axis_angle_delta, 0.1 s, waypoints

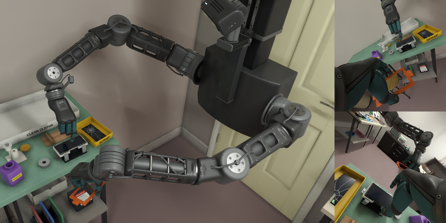R 593 -331 94, 12 -1 -99, 8 100 0, 39, tips 15 10 124, 15 84 126, 6 44 74, -10 40 66. L 669 -84 77, 0 0 -100, -31 95 0, 54, tips 15 -11 124, 24 -79 126, 6 -79 125, -10 -43 56. Base. Camera 992 487 907, -60 -51 -62, -70 70 9

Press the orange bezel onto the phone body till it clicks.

right position: 0.0 -0.1 -0.1; rotation: -0.44 -0.90 0.03 0.4; gripper: 4.0; thumb: 0.0 0.0 0.0; index: 0.0 0.0 0.0; middle: 0.0 0.0 0.0; ring: 0.0 0.0 0.0
left position: 0.0 -0.2 -0.1; rotation: -0.05 0.09 0.99 0.5; gripper: 3.9; thumb: 0.2 -2.6 -0.4; index: -0.1 1.2 -0.2; middle: -0.1 1.4 -0.3; ring: 0.0 0.0 0.0
base: 0.0 0.0 -3.9
